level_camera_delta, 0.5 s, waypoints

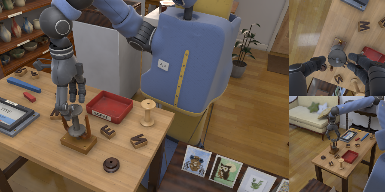R -207 468 561, 1 100 0, 8 0 100, 62, tips 0 -43 176, 15 41 178, -15 41 178. Base. Camera 646, 3 60 80, 100 -4 0

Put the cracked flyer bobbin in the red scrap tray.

R501509501500500501473t500507500i500491500m500490500 B500500500
